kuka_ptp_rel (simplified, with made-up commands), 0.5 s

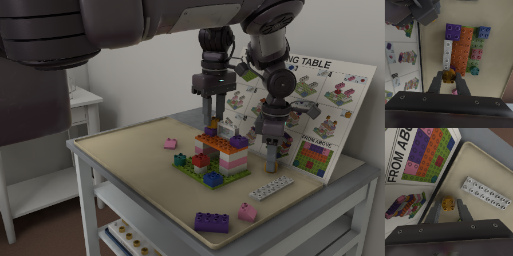R joints 95 9 -126 56 -62 23 18, 609 -123 27, 0 0 -100, -83 -56 0, 39. L joints 106 6 -118 74 -70 23 66, 546 24 117, 0 0 -100, -100 3 0, 30. Torso joints 685. Base. Camera -60 -610 422, 60 72 -35, 77 -64 0

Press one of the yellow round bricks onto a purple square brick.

R: PTP_REL {A1 -0.15, A2 -0.29, A3 -0.11, A4 -0.50, A5 0.00, A6 0.24, A7 -0.12}
L: PTP_REL {A1 -0.35, A2 -0.22, A3 -0.06, A4 -0.37, A5 0.10, A6 -0.10, A7 -0.09}
L: GRIP(0.2)
